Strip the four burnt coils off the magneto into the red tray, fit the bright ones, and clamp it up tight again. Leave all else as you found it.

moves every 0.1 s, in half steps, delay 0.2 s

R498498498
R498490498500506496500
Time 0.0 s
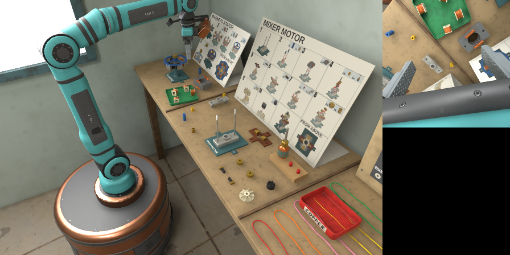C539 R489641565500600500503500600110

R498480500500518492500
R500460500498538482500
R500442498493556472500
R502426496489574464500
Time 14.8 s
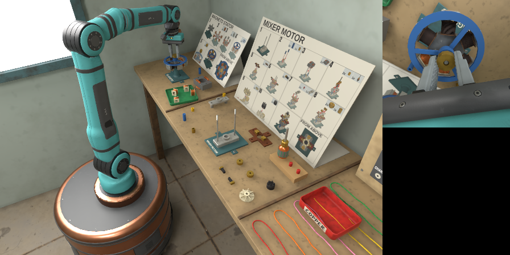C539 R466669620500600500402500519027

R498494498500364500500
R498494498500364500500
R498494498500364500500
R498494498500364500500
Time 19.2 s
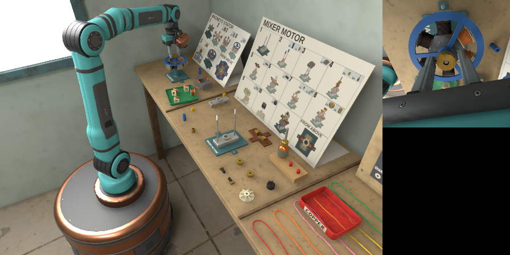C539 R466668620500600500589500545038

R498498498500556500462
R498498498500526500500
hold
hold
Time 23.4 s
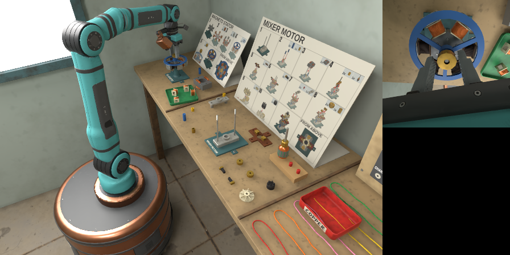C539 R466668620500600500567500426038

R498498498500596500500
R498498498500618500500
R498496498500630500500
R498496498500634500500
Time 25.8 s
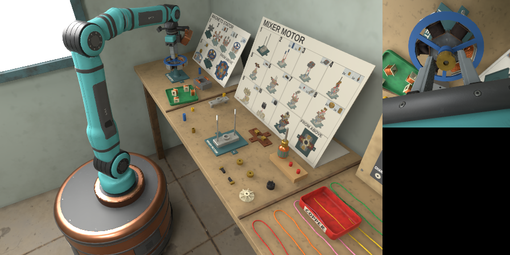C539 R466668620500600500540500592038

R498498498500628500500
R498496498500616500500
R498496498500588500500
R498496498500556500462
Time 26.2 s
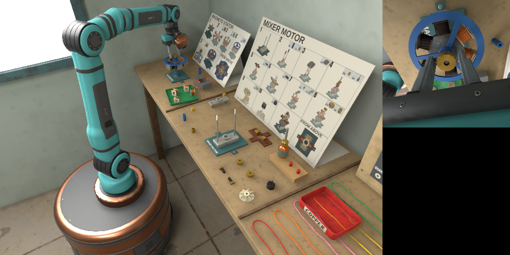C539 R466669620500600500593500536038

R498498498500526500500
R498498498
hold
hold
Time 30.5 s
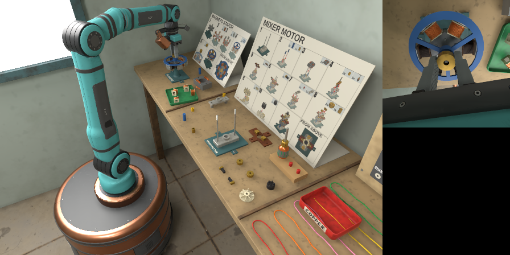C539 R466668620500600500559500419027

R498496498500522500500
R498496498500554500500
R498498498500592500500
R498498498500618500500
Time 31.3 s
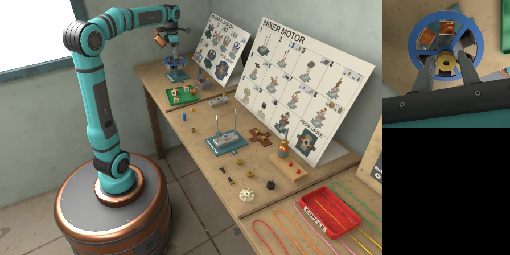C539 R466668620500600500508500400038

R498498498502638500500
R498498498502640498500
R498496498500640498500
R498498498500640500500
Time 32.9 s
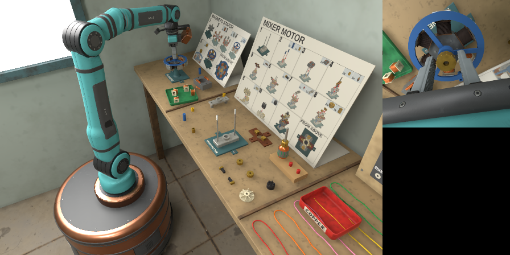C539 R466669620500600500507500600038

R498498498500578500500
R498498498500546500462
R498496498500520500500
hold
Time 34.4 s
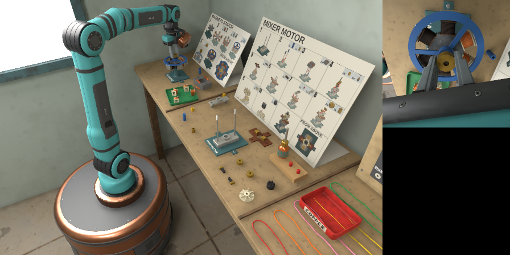C539 R466669620500600500574500567027

R498494498500400500500
R498492498500382500500
R498492498500370500500
R498492498500366500500
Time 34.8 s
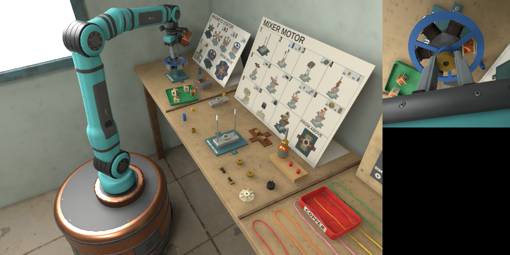C539 R466669620500600500544500590027

R498492498500364500500
R498490498500364500500
R498490498500364500500
R498490498500364500500
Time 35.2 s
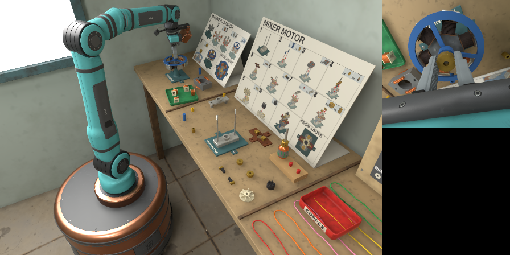C539 R466669620500600500467500594027

R498490498500364500500
R498490498500364500500
R498490498500366500500
R498490498500366500500
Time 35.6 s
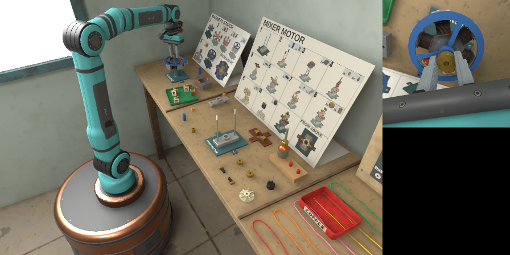C539 R466669620500600500409500541027

R498490498500366500500
R498490498500364500500
R498490498500364500500
R498490498500364500500
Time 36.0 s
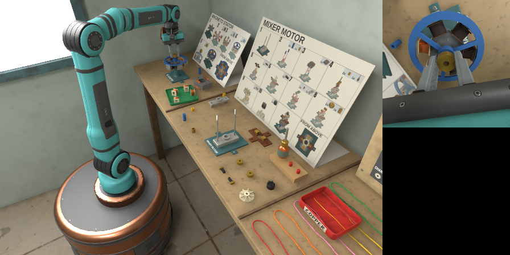C539 R466669620500600500407500463027

R498490498500368500500
R498490498500380500500
R498498500500404500500
R498498500500440500500
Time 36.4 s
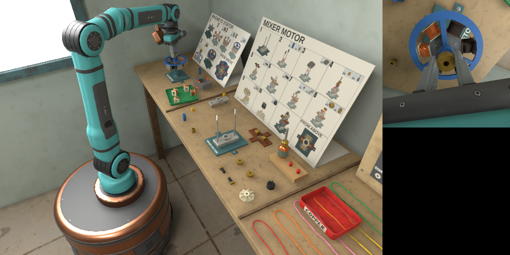C539 R466667619500600500461500408027

hold
hold
R498498498
hold
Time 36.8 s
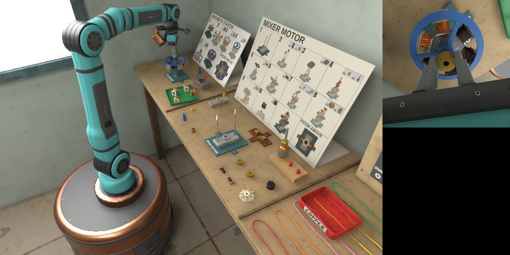C539 R466667620500600500495500400027

hold
R498484498
R500472500
R504458510500504500500
R513456526500508500500
R531474557500516500500
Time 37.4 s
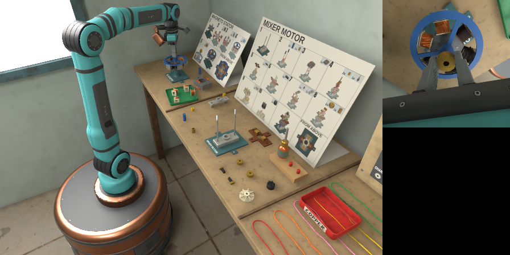C539 R466666620500600500495500400027

R548500587500524500500
R559530609500530500500
R561552615500532500500
R555574603500530500500
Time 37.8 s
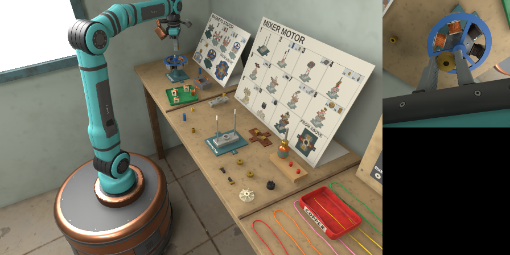C539 R470661628500600500487500401027

R546596585502524498500
R533618559502518498500
R519628536
R508618516
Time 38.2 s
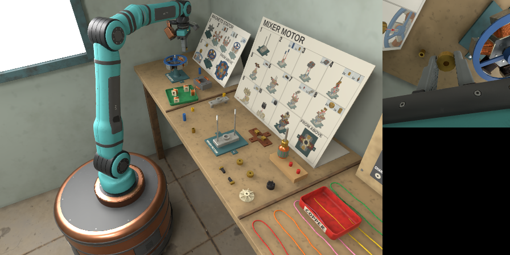C539 R481673646499600499470499405027

R500598504502502500500
R498566500
R498542498
R498518498
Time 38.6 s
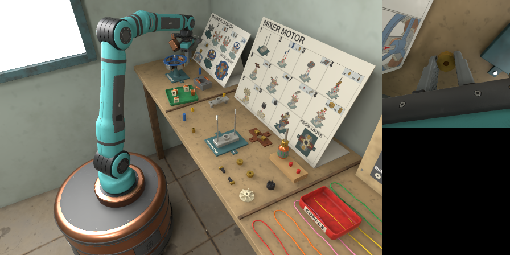C539 R484694651500600500465500406027

hold
hold
hold
R498496498500500500515
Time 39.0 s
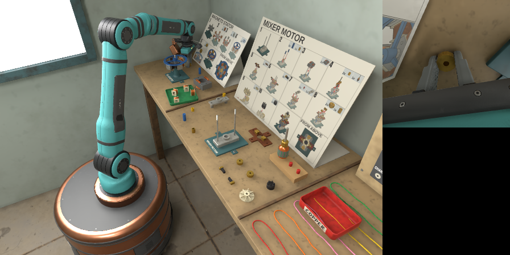C539 R483700651500600500465500406027

hold
hold
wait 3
R498472498
R498440496
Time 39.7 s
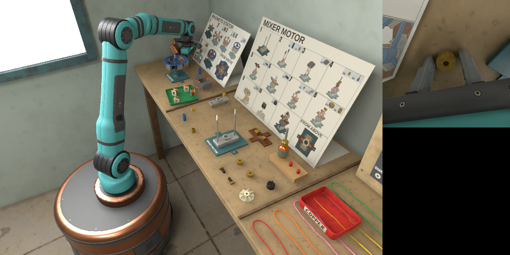C539 R483700651500600500465500406042

R494396488500496500500
R485366474500490500500
R471356451500482500500
R456364425500474500500
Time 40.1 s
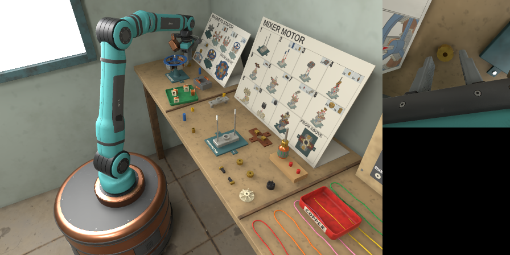C539 R483689650500600500466500406042

R443388399500466500500
R435410384500460500500
R435436384498460500500
R441462393498462500500
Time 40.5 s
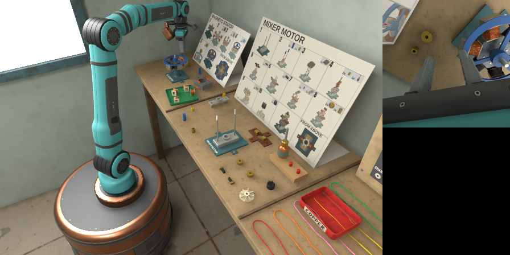C539 R476667638500600501481501402042

R458504423498474500500
R475540455500484500500
R488560480
R494558494
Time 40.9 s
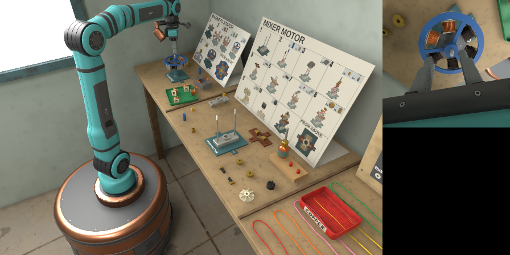C539 R467662621500600500502500400042

R496538496
R498520498500500500460
R500504498500500500460
R500500498500500500460
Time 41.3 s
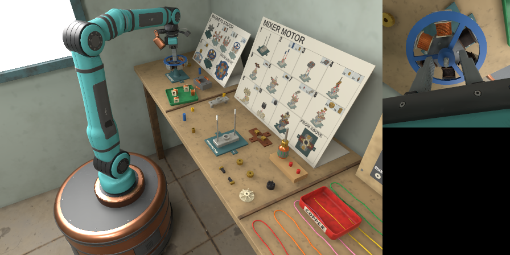C539 R466672620500600500503500400042

hold
hold
hold
R498496498500500500470
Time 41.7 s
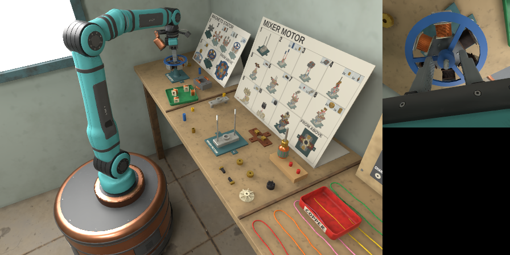C539 R466672620500600500503500400040

hold
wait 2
R498484498
R498468498
R498452498
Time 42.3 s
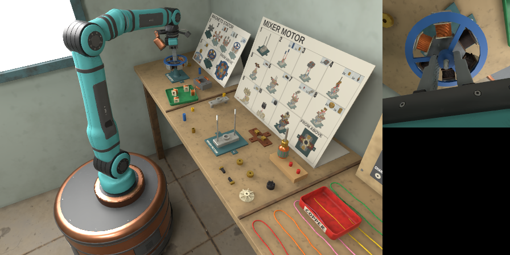C539 R466672620500600500503500400025

R496444500
R486440508
R469442521
R437460546
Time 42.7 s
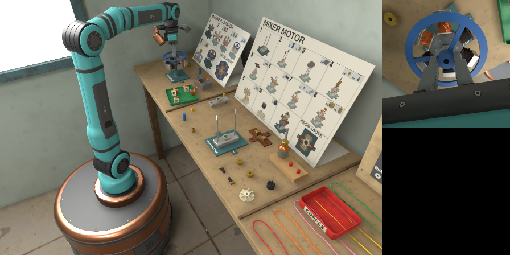C539 R466665620500600500503500400025

R406484566
R386514583
R382538585
R394568577
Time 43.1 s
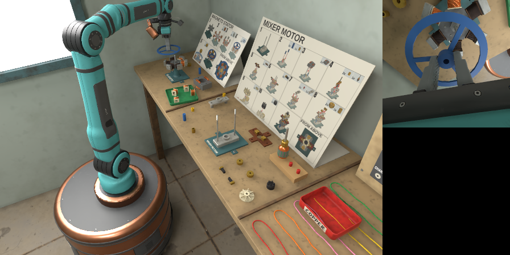C539 R455659628500600500503500400025

R412598562
R441626539
R467640521
R486632506
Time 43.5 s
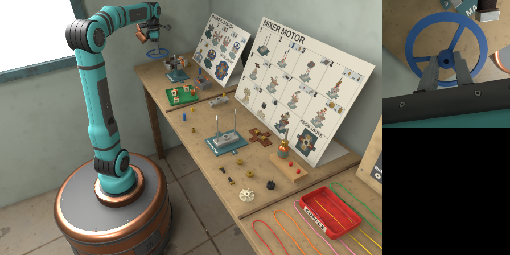C539 R438672641500600500503500400025

R494612500
R498576498
R498546498
R498520498
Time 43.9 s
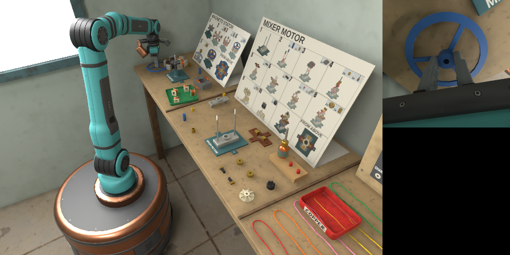C539 R435694643500600500503500400025

R498506498
hold
hold
hold
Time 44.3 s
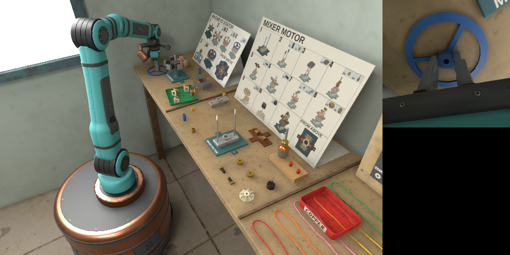C539 R435698643500600500503500400025

hold
hold
R500498500
hold
hold
R498498498
hold
hold
R498498498500500498517
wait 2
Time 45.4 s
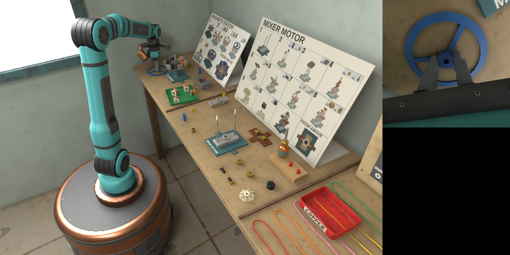C539 R435698643500600500504500400025

R498498498500500500500
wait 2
R500474498
R502446494
R513408478500504500500
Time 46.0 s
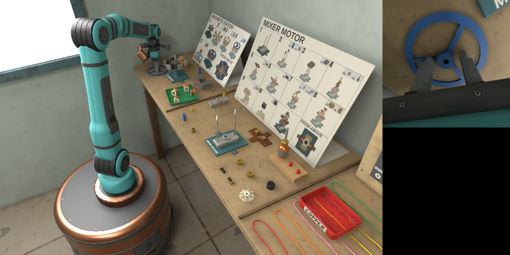C539 R435699643500600500504500400042

R527388455500508500497
R544382431500512500500
R556390415500514500500
R560412412500514500500
